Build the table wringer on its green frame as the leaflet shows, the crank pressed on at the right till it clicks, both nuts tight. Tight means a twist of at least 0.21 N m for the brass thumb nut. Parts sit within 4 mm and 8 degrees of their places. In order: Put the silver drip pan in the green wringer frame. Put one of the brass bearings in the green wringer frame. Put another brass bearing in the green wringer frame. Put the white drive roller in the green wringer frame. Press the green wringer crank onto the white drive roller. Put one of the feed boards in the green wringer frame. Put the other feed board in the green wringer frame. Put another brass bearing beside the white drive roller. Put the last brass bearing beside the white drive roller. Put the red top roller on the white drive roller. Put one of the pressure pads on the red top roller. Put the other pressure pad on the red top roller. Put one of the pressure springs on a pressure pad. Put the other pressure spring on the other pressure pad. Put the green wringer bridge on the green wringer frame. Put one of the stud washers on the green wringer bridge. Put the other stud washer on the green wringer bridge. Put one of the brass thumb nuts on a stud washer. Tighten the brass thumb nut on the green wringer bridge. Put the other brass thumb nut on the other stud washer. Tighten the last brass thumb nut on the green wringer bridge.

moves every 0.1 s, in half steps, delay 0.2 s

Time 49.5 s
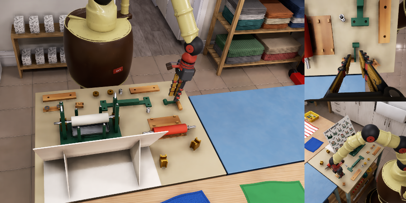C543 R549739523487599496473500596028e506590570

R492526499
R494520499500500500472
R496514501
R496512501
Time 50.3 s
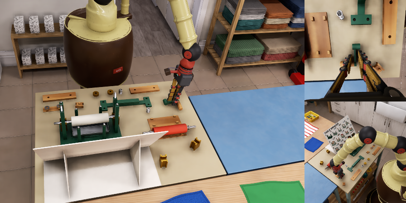C543 R549746522487599496473500596013e509594567

hold
hold
R497496500
R496496498
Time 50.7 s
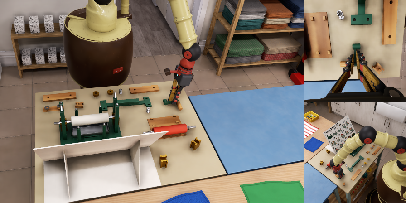C543 R549746522487599496473500596007e509594567

hold
R494496499
hold
hold
R496480505
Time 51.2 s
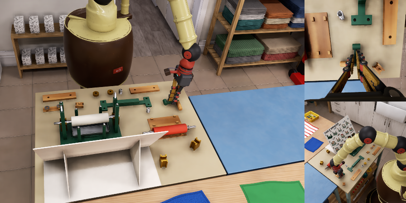C543 R548746522487599496473500596007e508594567

R492464516502502499500
R475456539502508499500
R453460561502514499500
R427458563500518500500
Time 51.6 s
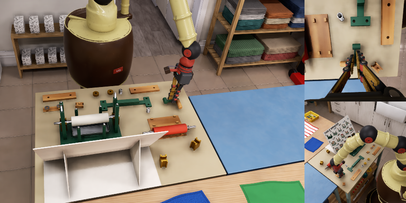C543 R547741524488599497474500597007e505589570

R407456550502520499500
R393456528503522500500
R387460510503524500500
R387462493503526500500
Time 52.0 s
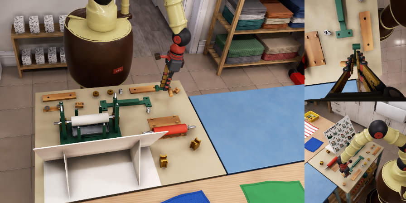C543 R532733536489599498487500599007e492578578

R385466484503528500500
R386468476502528503500
R387470467502528503500
R390470461501530502500
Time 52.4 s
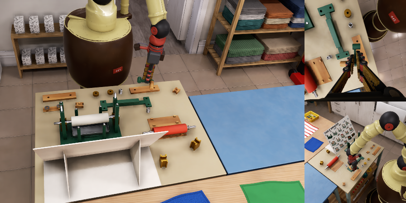C543 R509726535490600502506498600007e477571580

R389472456501530502500
R389474453501530504500
R391476449501532504500
R395480444501532504500
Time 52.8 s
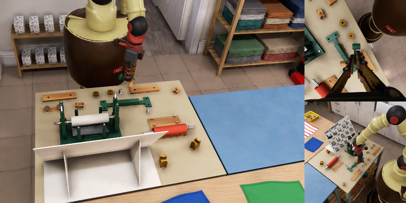C543 R486721527491599506527497596007e465568579

R397482440501532504500
R397482437502532506500
R399482436502532506500
R401486432501532504500
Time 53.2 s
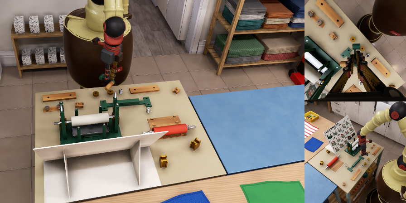C543 R465717516492599510548496588007e457568574

R404490430501532504500
R406490426502530506500
R409492423502530506500
R412496421502530506500
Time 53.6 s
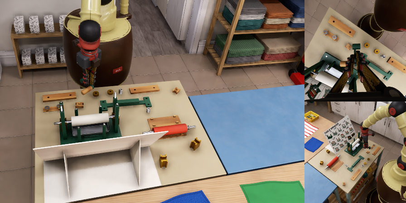C543 R444715502492599514567495574007e448572564

R416498418499530506500
R420502415499528506500
R424506410499526506500
R433512405502526506500
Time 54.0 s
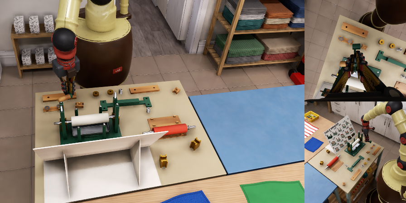C543 R427715485493598517581496558007e440580551

R442518401502524506500
R454526397499522506500
R467532397499522506500
R486536405499520506500
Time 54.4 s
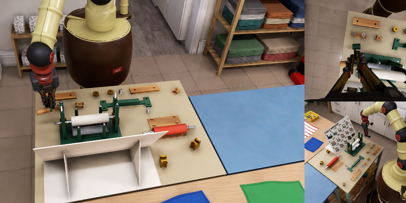C543 R413718465493598521591497542007e434595535

R502540416498516504500
R515532444497510502500
R523518470498506501500
R529504495
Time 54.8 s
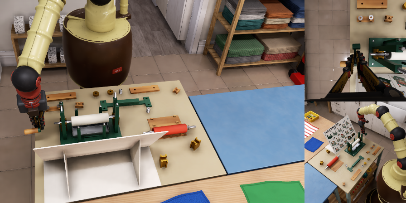C543 R411727446493597523595499530007e433612522

R530498507
R526496511
R519496508
R511498504
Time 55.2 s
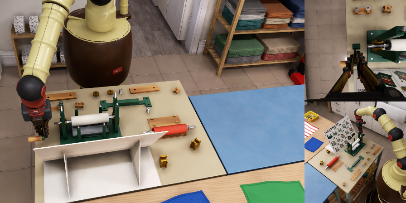C543 R417728444493597522596500529007e435612522

hold
R502496503
hold
R501494504
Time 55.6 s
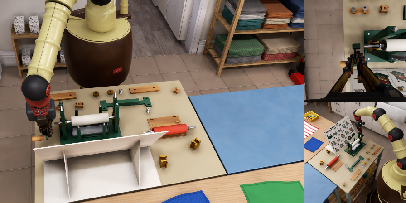C543 R419729444494597523596500529007e436612522

hold
R501494504
R502494506
hold
R501496504
